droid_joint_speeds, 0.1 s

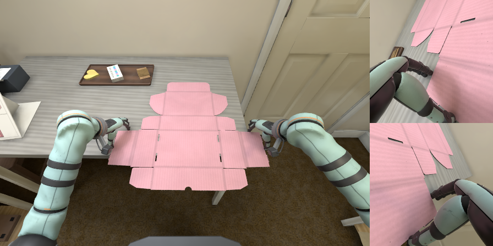R joints 21 46 -16 113 61 -82 32, 494 -267 807, 5 -9 -99, 91 41 1, 79, tips 13 -7 103, 17 80 107, 3 90 105. L joints 21 21 -2 113 56 -100 21, 500 234 811, 6 9 -99, -90 43 -1, 80, tips 14 7 102, 17 -81 106, 4 -89 105. Torso joints 218. Base. Head 0 43. Camera 154 -2 1333, 61 0 -79, 0 -100 0

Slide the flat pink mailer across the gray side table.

[0.00, 0.00, 0.00, 0.00, 0.00, 0.00, 0.00, 0.02, 0.000, 0.000, 0.000, 0.000, 0.014, -0.006, 0.000, 0.000, 0.000, 0.00, 0.00, 0.00, 0.00, 0.00, 0.00, 0.00, 0.06, 0.014, -0.005, 0.006, 0.000, 0.000, 0.000, 0.000, 0.000, 0.000, 0.000, 0.000, 0.000, 0.00, 0.00, 0.00]
